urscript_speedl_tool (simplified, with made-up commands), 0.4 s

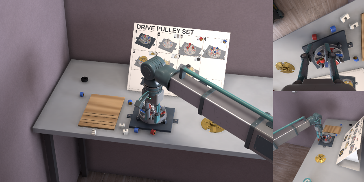R 57 1112 1388, 0 100 0, -85 0 53, 30. Base. Camera 1185, 0 58 82, 100 0 0

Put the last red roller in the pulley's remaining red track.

speedl(in_tool([0.019, -0.017, 0.034, 0.00, 0.00, -0.05]), a=5)
rq_move(175)
set_base([0.000, 0.000, 0.000])
